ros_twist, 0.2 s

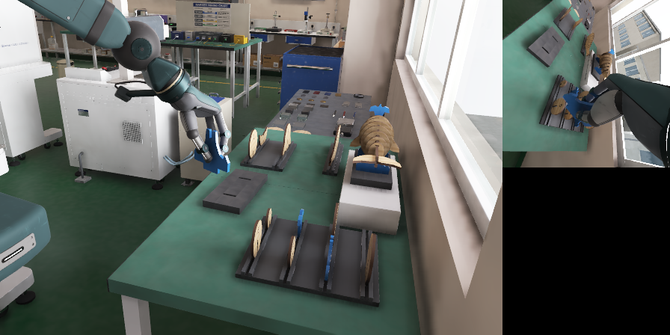R 362 390 263, 32 -8 -94, 23 97 0, 2, tips 15 37 124, 21 54 125, 4 54 125. Base. Camera 717 -221 541, -37 84 -40, 91 42 3

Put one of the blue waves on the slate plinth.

twist: {linear: {x: 0.000, y: 0.000, z: 0.000}, angular: {x: 0.00, y: 0.00, z: 0.00}}
gripper: {position: 0.000}
thumb: {thumb_x: 0.000, thumb_y: 0.000, thumb_z: 0.000}
index: {index_x: 0.000, index_y: 0.000, index_z: 0.000}
middle: {middle_x: 0.000, middle_y: 0.000, middle_z: 0.000}
cmd_vel: {linear: {x: 0.004, y: 0.000}, angular: {z: 0.55}}
